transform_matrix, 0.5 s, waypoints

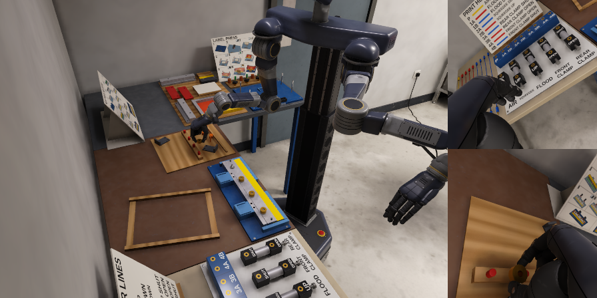R 395 -341 97, 0 -1 -100, 65 -76 0, 10, tips 16 30 124, 16 65 125, 7 45 63, -10 42 56, -22 42 51. L 401 560 274, 0 0 -100, -92 38 0, 96, tips 15 12 123, 21 -106 124, 4 -106 125, -13 -107 122, -28 -104 102. Base. Camera 1257 632 1014, -58 -55 -60, -68 73 -1
right matrix: 0.758 0.652 -0.004 0.395 0.652 -0.758 -0.007 -0.341 -0.008 0.002 -1.000 0.097; gripper: 0.010; thumb: 0.016 0.030 0.124; index: 0.016 0.065 0.125; middle: 0.007 0.045 0.063; ring: -0.010 0.042 0.056; little: -0.022 0.042 0.051
left matrix: -0.384 -0.923 -0.004 0.401 -0.923 0.384 -0.003 0.560 0.004 0.002 -1.000 0.274; gripper: 0.096; thumb: 0.015 0.012 0.123; index: 0.021 -0.106 0.124; middle: 0.004 -0.106 0.125; ring: -0.013 -0.107 0.122; little: -0.028 -0.104 0.102
base: 0.000 0.000 0.000

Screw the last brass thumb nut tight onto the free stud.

right matrix: 0.269 0.963 0.003 0.393 0.963 -0.269 0.003 -0.221 0.003 0.003 -1.000 0.107; gripper: 0.000; thumb: 0.016 0.041 0.121; index: 0.017 0.054 0.122; ring: -0.010 0.041 0.057; little: -0.021 0.041 0.052
base: 0.000 0.000 -0.001
